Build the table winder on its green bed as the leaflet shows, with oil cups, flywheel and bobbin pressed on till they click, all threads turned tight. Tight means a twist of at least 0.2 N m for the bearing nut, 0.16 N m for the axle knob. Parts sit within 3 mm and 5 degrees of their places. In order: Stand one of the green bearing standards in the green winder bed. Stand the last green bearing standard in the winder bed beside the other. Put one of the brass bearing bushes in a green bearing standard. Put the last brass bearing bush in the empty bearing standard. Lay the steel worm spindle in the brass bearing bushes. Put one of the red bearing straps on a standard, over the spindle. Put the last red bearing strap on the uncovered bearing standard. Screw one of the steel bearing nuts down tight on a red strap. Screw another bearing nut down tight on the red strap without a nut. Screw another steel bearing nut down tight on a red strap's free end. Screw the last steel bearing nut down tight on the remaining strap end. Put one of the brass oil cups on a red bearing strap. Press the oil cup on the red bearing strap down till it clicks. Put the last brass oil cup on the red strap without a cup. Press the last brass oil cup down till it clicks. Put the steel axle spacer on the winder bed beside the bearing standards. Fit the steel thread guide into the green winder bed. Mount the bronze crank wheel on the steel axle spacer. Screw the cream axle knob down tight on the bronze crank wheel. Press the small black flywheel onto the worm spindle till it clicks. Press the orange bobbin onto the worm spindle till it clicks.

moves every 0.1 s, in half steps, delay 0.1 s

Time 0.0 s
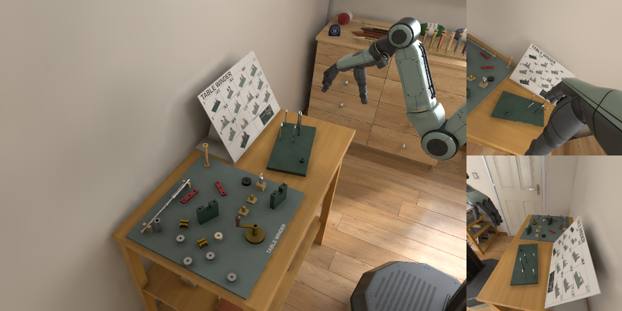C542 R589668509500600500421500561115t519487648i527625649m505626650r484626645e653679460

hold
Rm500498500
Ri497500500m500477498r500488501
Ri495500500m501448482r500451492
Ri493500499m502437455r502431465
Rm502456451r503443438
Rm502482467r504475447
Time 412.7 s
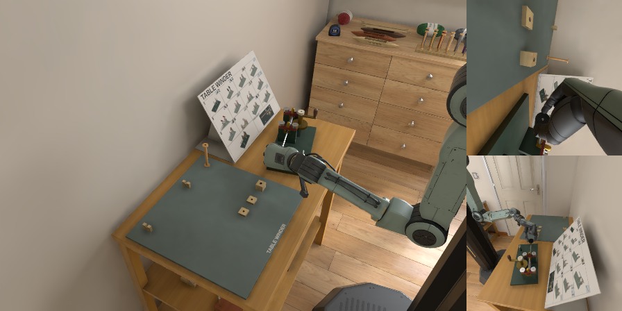C542 R538727501524550583404499528015t522532649i521580650m508554575r487552568e626706401

R507498521
R508500529t500518495
R511500534
R514498541
R516498548
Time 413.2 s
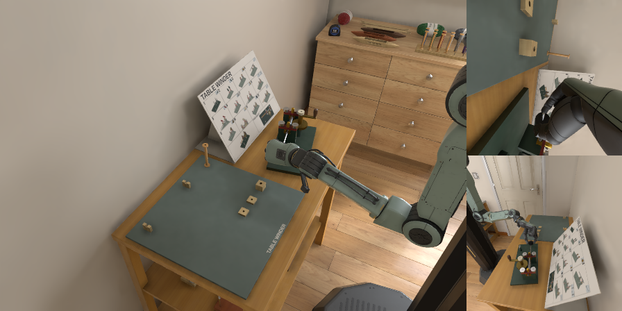C542 R541727508524550583404499528015t521532649i521580650m508554575r487552568e624706403

R517500550
R516500548
R514498541
R513500537
R512498532
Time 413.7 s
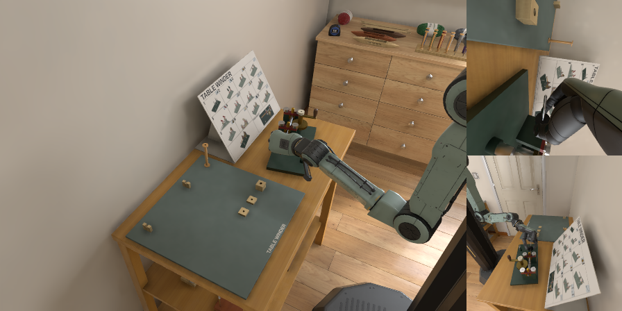C542 R545727521524550583404499528015t521532649i521580650m508554575r487552568e620706406

R509498527
R507500521
R506498516
R505498514
R504500509
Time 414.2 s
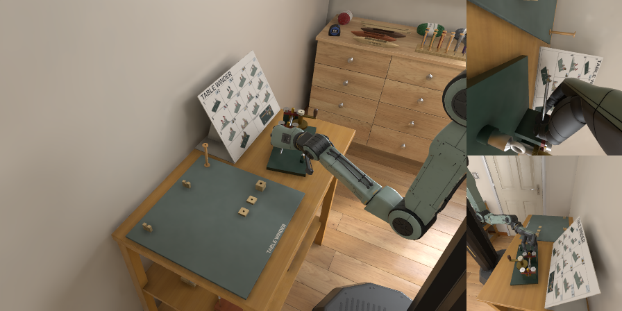C542 R547727528524550583404499528015t521532649i521580650m508554575r487552568e618706409

R502500507
R502498507
R503498505
R503500505
hold
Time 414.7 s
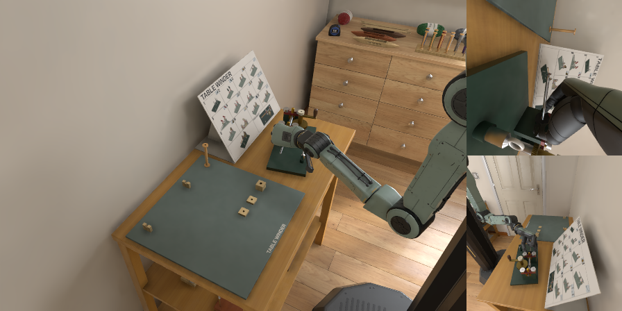C542 R547727529524550583404499528015t522532649i521580650m508554575r487552568e617706409

hold
R501498502t500513497i502487497
Rt500504499i501496499
R501498502t500499500i499500500
Ri499500500
Ri500501500
R500496500t499499500
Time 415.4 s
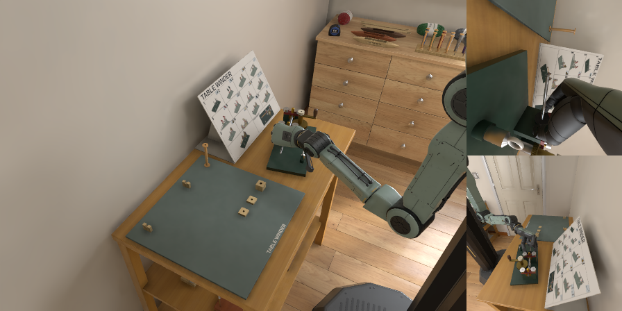C542 R548727530524549583404499528018t522530649i520582650m508554575r487552568e617706410

R500490494t499497500i500502500
R497480489t499493500i499506500m500499504r500498503
R495470482t498494500i499506500m500499507r500497507
R494464478m500500507r500497508
R493464479i500501500m500500507r500499507
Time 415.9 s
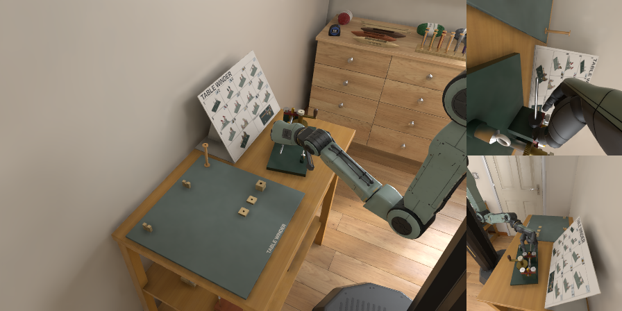C542 R547720526524549583404499528027t520524649i520588650m508553582r487549574e618706409

R496470484m500500507r500500505
R498482491r500500503
hold
Rm500500501
hold
R498500499500502500500t500502500i500498500r500500501
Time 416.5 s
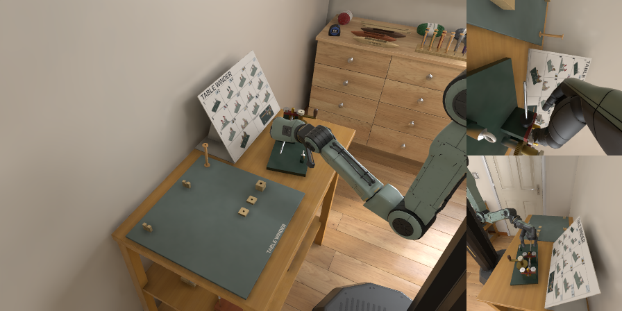C542 R546716524524550583404499528028t520524649i520589650m508552589r487549579e618706408

R488500497496506501500t500505500i500494500
R479498492489512503500
R472498490484518506500t499505500i500495500
R464500488479522509500i500496499r500500499
R458498486476526512500t500508498i501491498m500500498r500500497
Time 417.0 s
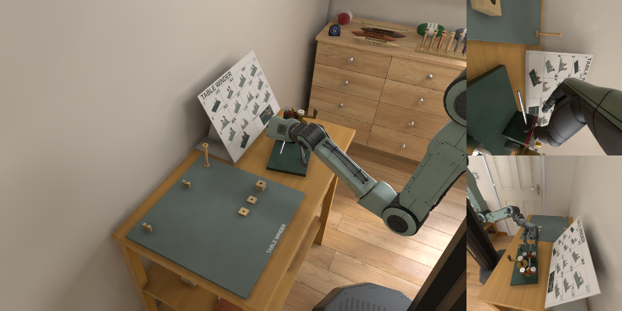C542 R541716522531558575408499539019t519529649i520582650m508552589r487549580e611705414

R458496486473532513500t500500499i500499500m500500501r500499500
R458498486470534517500t500499501i500502501r500500501
R460498487472534519500t500497501
R464498488473534522500
R466500488475534522500
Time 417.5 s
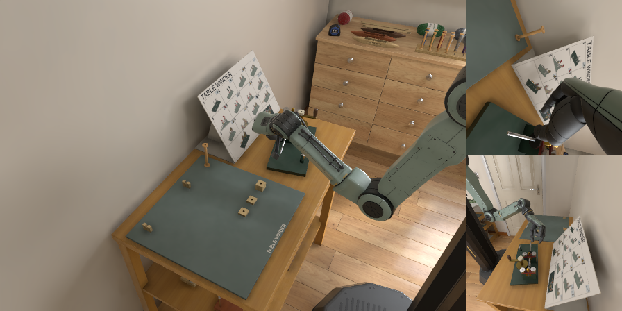C542 R531717517539578550422499563017t519531649i520581650m508552590r487548580e598701423

R468500489477534525500
R468500489480534526500
R470502490482534528500
R472502490482534528500
R474502491486534529500
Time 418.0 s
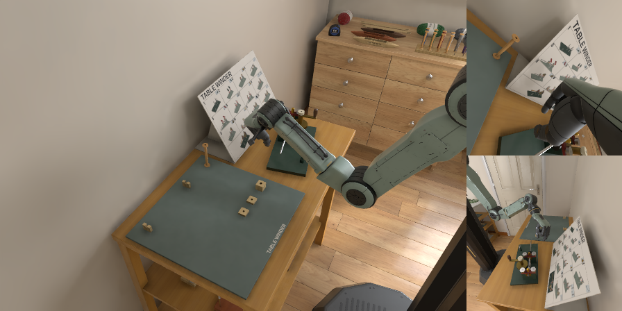C542 R522718513529594520448498585017t519531649i520581650m508552590r487549580e588696430

R474504489487534532500
R475504487489532532500
R475504487491532533500
R475506487493534531500
R475506485495534532500
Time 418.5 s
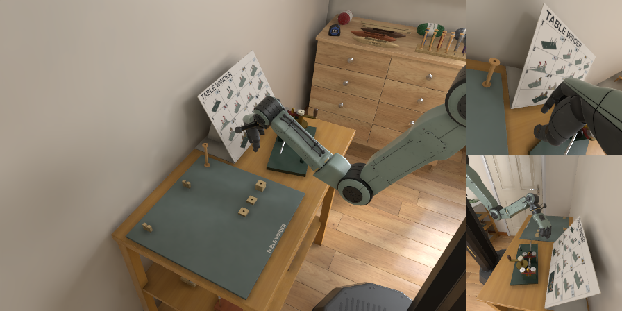C542 R512719508500600501482499598017t519531649i520581650m508552590r487549580e586696431

R475508485499534533500
R476510483501534534500
R476508483503534534500
R474508482505534535500
R472512480507534533500
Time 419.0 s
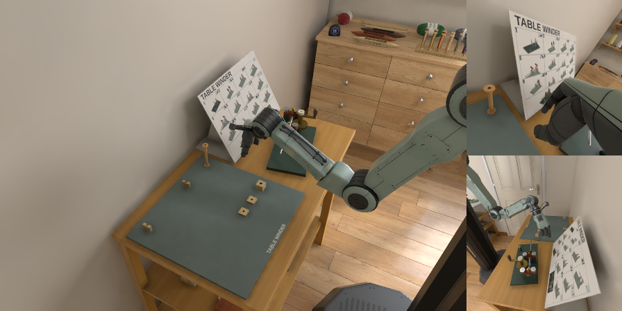C542 R505721505472596506513498599017t519531649i520581650m508552590r487549580e589698426

R472514480510534532500
R469514477510534530500
R467514476512534530500
R467514478515534529500
R467516478515532527500
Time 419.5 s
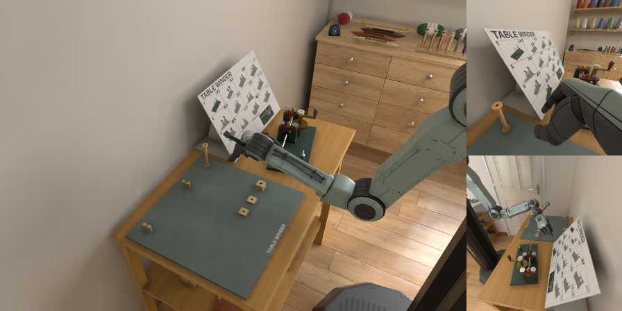C542 R495725499448580530548498588017t519531649i520581650m508552590r487549580e589699418

R467514478516528523500
R468514481515526521500
R472512482512522516500
R475510485511518513500
R480510488508512510500
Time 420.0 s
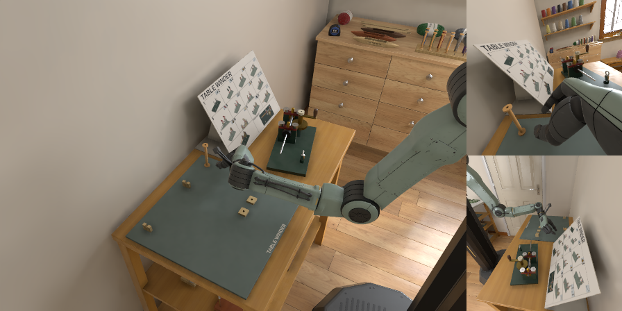C542 R486728495445563554568498573017t519531649i520581650m508552590r487549580e580696416

R484506491505508505500
R493504496503506503500
hold
R501500498
hold
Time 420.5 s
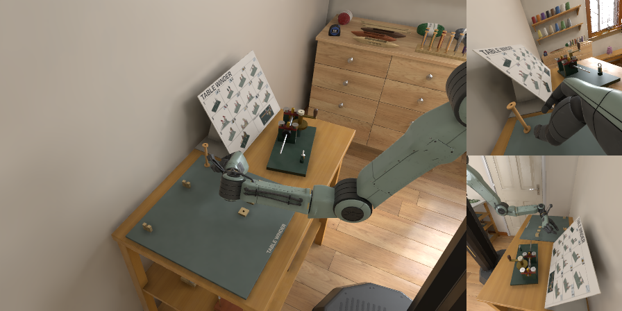C542 R483729494446558560573498568017t519531649i520581650m508552590r487549580e577695416

R500500500
hold
R495502505
R486504515
R477508525
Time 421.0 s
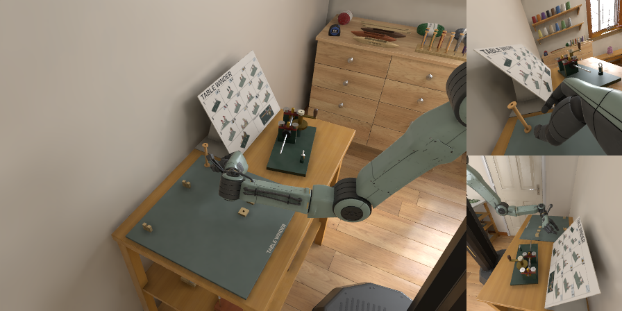C542 R481729495445559560573498568017t519531649i520581650m508552590r487549580e575694416

R471512531
R470516533
R471518529
R477518525
R481516522
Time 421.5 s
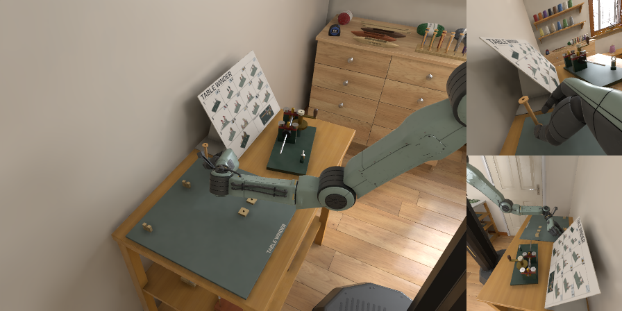C542 R473734503446559560573498568017t519531649i520581650m508552590r487549580e564686422

R485512517
R489510509
R495506505
R497502503
hold
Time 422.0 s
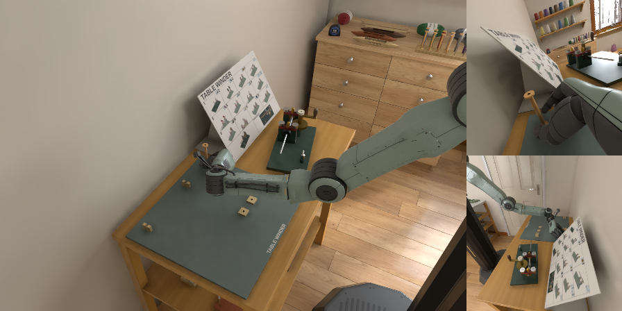C542 R471736506445559560573498568017t519531649i520581650m508552590r487549580e560683424

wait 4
R501500498
hold
hold
R500500500
hold
Rt500504500i500496500
Rt500506500i500494500
Ri500494500
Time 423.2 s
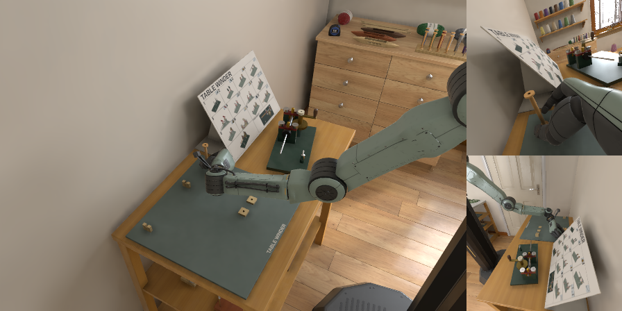C542 R471736506445559560573498568012t520534649i521578650m508552590r487549580e560683424

Rt500504500i501494500
Rt500504500i501494500
Rt500504500i501494500
Rt500504500i501494500
Rt500504500i501494500
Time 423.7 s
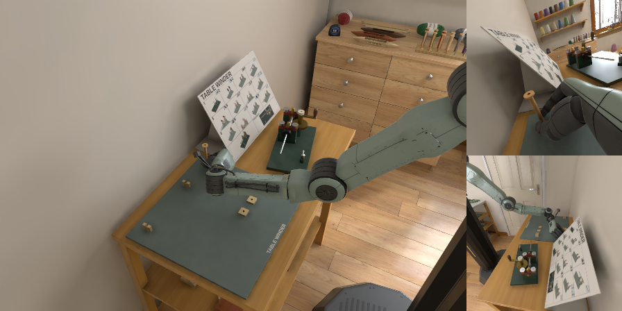C542 R471736506445559560573498568002t520540649i522570651m508552590r487549580e560683424

Rt500504500i500499499
Rt500505500
Rt500503499i501494498m500500499
Rt500506498i501488498m500500497r500500497
Rt500509496i502484495m500499496r500500496
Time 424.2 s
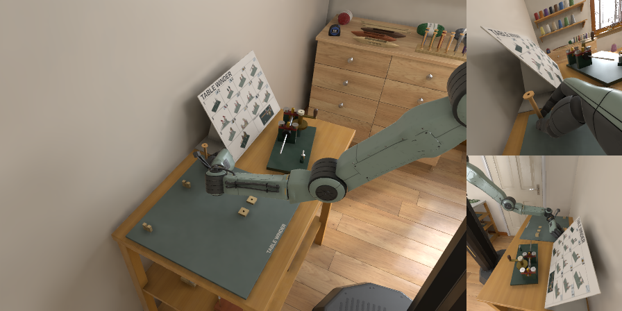C542 R471736506445559560573498568000t520543649i522568651m508552589r487549580e560683424

Rt501510496m500500496
Ri502486495m500500496r500500497
Ri502487496m500500496r500500497
Rm500500496r500500497
Rm500500496r500501497
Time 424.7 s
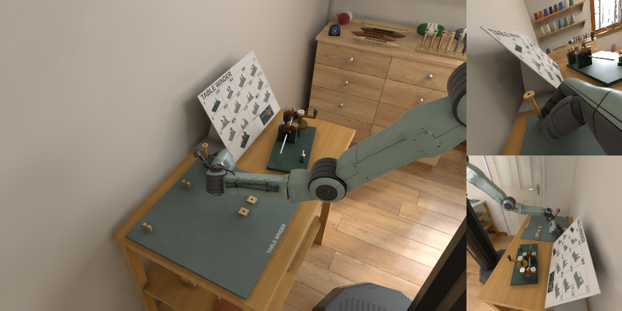C542 R471736506446559560573498568000t519543648i522566651m508552582r487549573e560683424

Rm500500496r500501497
R500492500
R500478500m500501497r500501497
R500458500
R501440498
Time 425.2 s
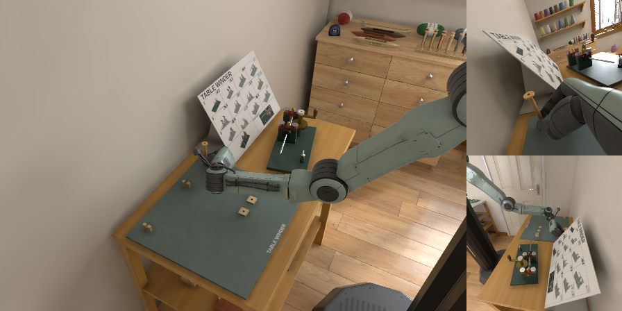C542 R471731506445559560573498569000t519543648i522566651m508553577r487550569e562684423

R507430498499498498500m500501499r500501499
R518428497499496498500
R526432497497494497500
R534454499492484490500
R539474500486472484500
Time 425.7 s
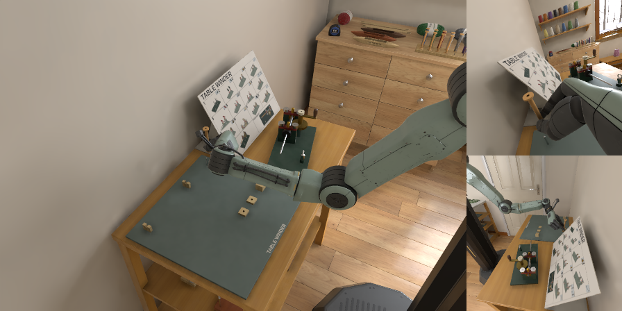C542 R476714505444564553567498574000t519542648i522565651m508554576r487551568e570690422

R542486499485466479500
R540488499486464477500
R536490498488462476500
R534490497489462474500
R534492499489464472500
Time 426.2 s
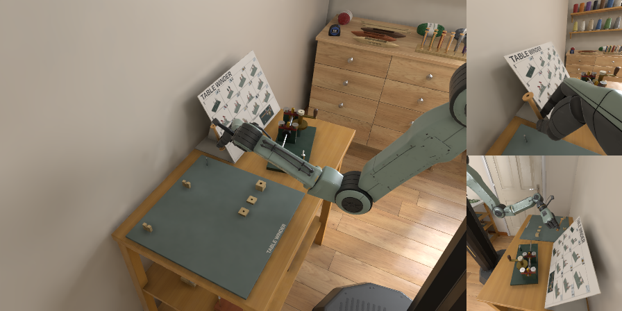C542 R487711503447582524537497593000t519542648i522565651m508554576r487551568e582696424

R531494500491462473500
R530496498493462473500
R528494497495462472500
R526494497500462471500
R524496494500464471500
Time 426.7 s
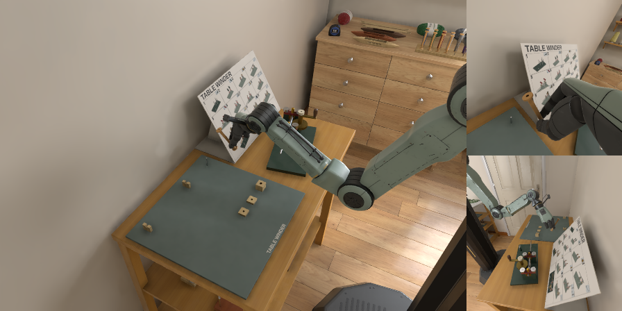C542 R495710501464593504505497600000t519542648i522565651m508554576r487551568e584696427

R524498494502464471500t503511497i502488496
R526496497504462472500
R526496495506462472500
R525496492507464473500
R525498492509464474500
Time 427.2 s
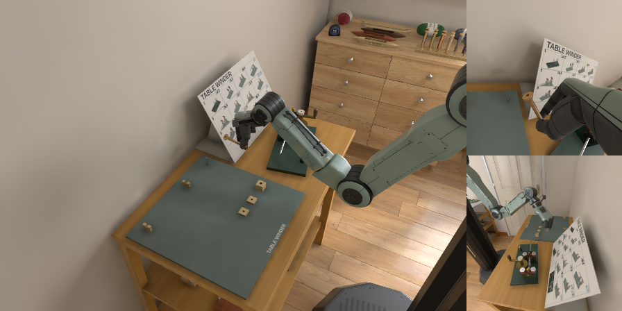C542 R504709499493600501465497594000t520542648i522565651m508554576r487551568e585696430

R525500490511462474500
R527500491515462475500
R530500490515464475500
R530500488517464478500
R530500488519462478500
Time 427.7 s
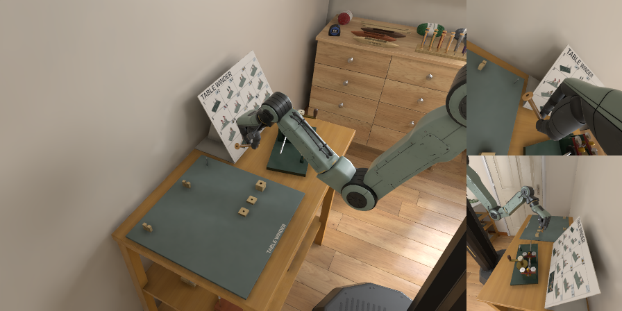C542 R513709497514598516433497575000t520542648i522565651m508554576r487551568e589698427

R532504488520462481500
R534504489521464483500
R537504487523466484500
R537504487523466486500
R534506489520470489500
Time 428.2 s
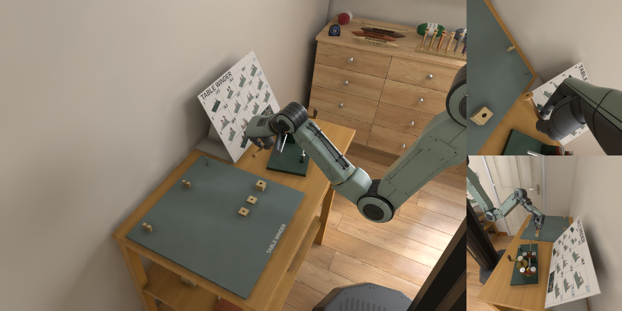C542 R523710495520588543411497546000t520542648i522565651m508554576r487551568e601703419

R534508489519474493500
R534512491514478494500
R531516492512484495500
R524522494507492498500
R516526496
